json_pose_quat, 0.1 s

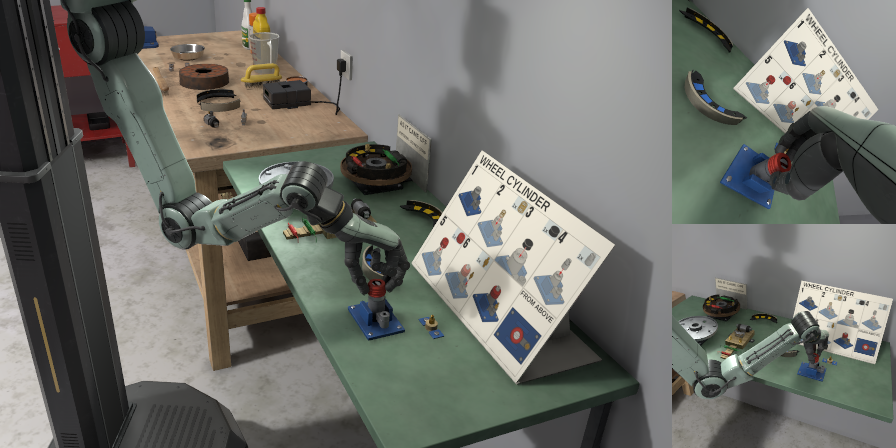R 629 -207 971, 13 -14 -98, 94 34 7, 28, tips 19 31 149, 30 78 150, 8 78 149, -13 51 67. Base. Camera 601 -1313 1728, -4 87 -49, 100 6 2
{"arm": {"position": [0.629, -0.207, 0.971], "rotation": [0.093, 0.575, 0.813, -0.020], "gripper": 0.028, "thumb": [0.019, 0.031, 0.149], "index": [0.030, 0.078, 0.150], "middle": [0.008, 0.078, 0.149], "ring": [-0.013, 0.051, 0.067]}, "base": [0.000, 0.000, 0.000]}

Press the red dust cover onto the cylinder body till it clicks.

{"arm": {"position": [0.628, -0.207, 0.975], "rotation": [0.091, 0.574, 0.813, -0.022], "gripper": 0.013, "thumb": [0.021, 0.047, 0.145], "index": [0.030, 0.070, 0.148], "middle": [0.008, 0.071, 0.147], "ring": [-0.013, 0.050, 0.068]}}
